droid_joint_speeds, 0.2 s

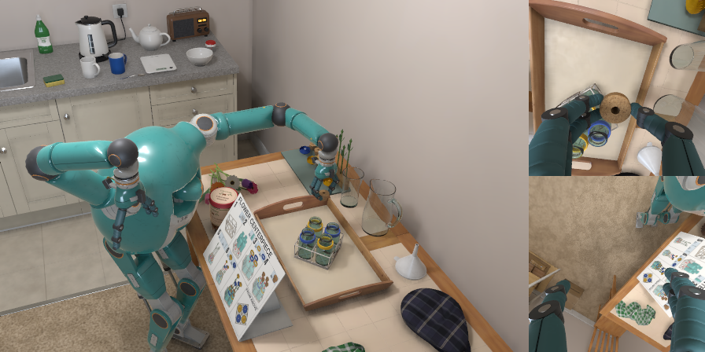R joints 50 147 -12 93 -36 108 96, 283 -428 505, 0 0 -100, 0 100 0, 126, tips 0 -75 146, 12 74 147, -12 74 147. L joints 88 74 -56 89 -91 96 93, 545 337 190, 2 3 -100, 54 84 4, 33, tips 0 25 145, 12 -26 147, -12 -25 147. Torso joints 430. Base. Camera 1044 -1218 1454, -35 72 -59, 89 46 2

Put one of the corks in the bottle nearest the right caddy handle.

[0.00, 0.00, 0.00, 0.00, 0.00, 0.00, 0.00, 0.00, 0.000, 0.000, 0.000, 0.000, 0.000, 0.000, 0.000, 0.000, 0.000, 0.30, -0.64, -0.10, -0.40, -0.18, 0.13, 0.24, 0.85, 0.000, 0.000, 0.000, 0.000, 0.000, 0.000, 0.000, 0.000, 0.000, 0.000, 0.000, 0.000, 0.00]
